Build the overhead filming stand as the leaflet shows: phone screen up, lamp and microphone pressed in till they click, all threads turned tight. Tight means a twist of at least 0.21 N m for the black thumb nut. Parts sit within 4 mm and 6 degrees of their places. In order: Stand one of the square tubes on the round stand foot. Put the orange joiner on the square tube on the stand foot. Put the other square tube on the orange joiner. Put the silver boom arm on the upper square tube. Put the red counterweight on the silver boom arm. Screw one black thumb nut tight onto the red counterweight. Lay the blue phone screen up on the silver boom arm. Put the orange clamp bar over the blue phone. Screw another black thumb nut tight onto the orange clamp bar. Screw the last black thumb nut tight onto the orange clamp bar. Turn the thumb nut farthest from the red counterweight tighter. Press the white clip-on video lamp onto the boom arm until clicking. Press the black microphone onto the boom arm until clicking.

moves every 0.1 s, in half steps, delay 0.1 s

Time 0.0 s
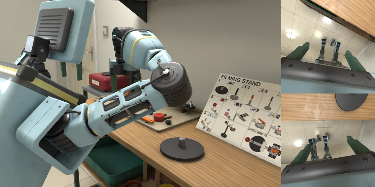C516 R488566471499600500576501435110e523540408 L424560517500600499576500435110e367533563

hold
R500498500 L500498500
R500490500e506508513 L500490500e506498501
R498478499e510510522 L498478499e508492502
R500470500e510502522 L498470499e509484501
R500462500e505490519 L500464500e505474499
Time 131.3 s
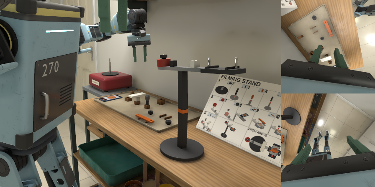C516 R487505390500600501477501403110e443485338 L501547555506600502400506496038e445511606

L473542558500464500500e435530509
L473544558499464502500e437530505
L473544558499464502497e436522502
L471546557501462503500
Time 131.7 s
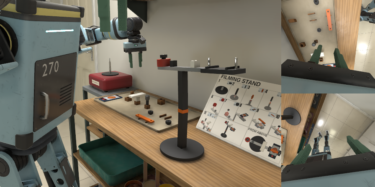C516 R487504390500600500477501403110e443485338 L495556568504600503405505469035e431518609

L472544556502462501500
L472542556500464500500
L472544556500464500500
L472544556500462500500e452518491
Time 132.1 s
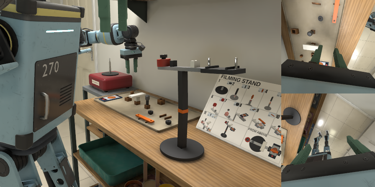C516 R487504390500600501477501403110e443485338 L489566580502600504417504444035e418521608

L475544555500462500500
L473544554499464502500
L472542556499464502500
L473542554498462499500
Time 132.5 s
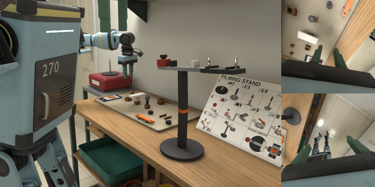C516 R487505390500600501477501403110e443485338 L483576592500600504436503423035e408523606

L472542553500462500500e467512490
L472542553500464500500e471514490
L473542551500464500500e475512490
L470542552500464500500e474510489
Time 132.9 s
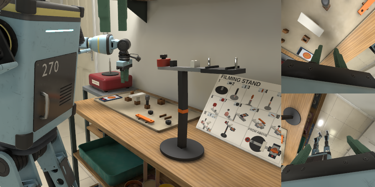C516 R487504390500600500477501403110e443485338 L478585604500600503460502408035e401525604

L472540553500464500500e480510491
L473538551498462499500e482512492
L471538550498462499500e486514492
L470538552500464500500e486512492
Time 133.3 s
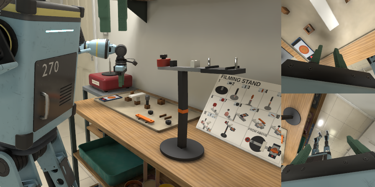C516 R487504390500600500477501403110e443485338 L472594615499600502487501401035e396528602

L468538551500464500500e491514492
L471536550500462500500
L469536549500462500500
L468534551501464498500
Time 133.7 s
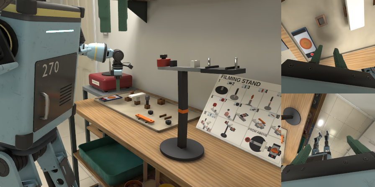C516 R487505390500600501477501403110e443485338 L465602627498600501515501401035e394531601

L465534549500464500500
L465534549498464499500e497520494
L465532549498464499500e500524493
L465532549500462500500
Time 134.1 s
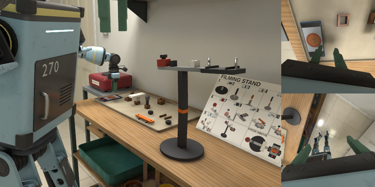C516 R487504390500600500477501403110e443485338 L458609638499600499541500409035e394534600

L466530547503464499500
L469526542501470498500
L479518525500482500500
L493506508
